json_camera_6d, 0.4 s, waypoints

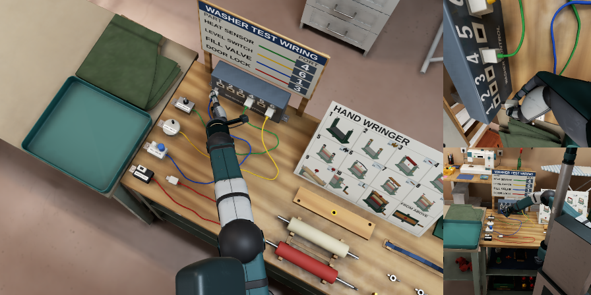R -24 -158 1368, -24 -90 35, 12 33 93, 5, tips 15 30 125, 17 56 125, 7 45 63. Base. Camera 1337, 0 -31 -95
{"arm": {"position": [-0.024, -0.158, 1.368], "rotation": [0.964, -0.265, -0.033, 0.123, 0.333, 0.935], "gripper": 0.005, "thumb": [0.015, 0.030, 0.125], "index": [0.017, 0.056, 0.125], "middle": [0.007, 0.045, 0.063]}, "base": [0.000, 0.000, 0.000]}

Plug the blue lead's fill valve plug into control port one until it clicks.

{"arm": {"position": [-0.018, -0.162, 1.370], "rotation": [0.965, -0.260, -0.030, 0.128, 0.366, 0.922], "gripper": 0.000, "thumb": [0.017, 0.047, 0.120], "index": [0.019, 0.041, 0.120], "middle": [0.007, 0.045, 0.063]}, "base": [0.000, 0.000, -0.001]}
